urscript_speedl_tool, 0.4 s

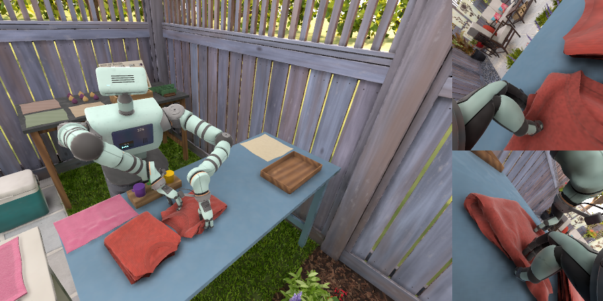R -195 757 719, 14 99 -8, 86 -16 -49, 25, tips 13 21 104, 18 60 105, 3 58 105. L -58 757 629, -11 98 15, -57 -18 80, 27, tips 13 -14 104, 18 -53 106, 3 -53 105. Base. Camera 775, 2 53 85, 100 -4 0

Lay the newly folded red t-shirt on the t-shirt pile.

speedl(in_tool([-0.002, 0.012, 0.001, -0.04, 0.00, 0.00]), a=5) # right
rq_move(211) # right
set_thumb([-0.002, 0.010, 0.000]) # right
set_index([0.000, -0.008, 0.001]) # right
set_middle([0.000, -0.014, 0.001]) # right
speedl(in_tool([0.001, 0.011, 0.001, -0.03, 0.00, 0.00]), a=5) # left
rq_move(196) # left
set_thumb([0.000, 0.000, 0.000]) # left
set_index([0.000, 0.019, 0.001]) # left
set_middle([0.000, 0.014, 0.000]) # left
set_base([0.000, 0.000, 0.000])
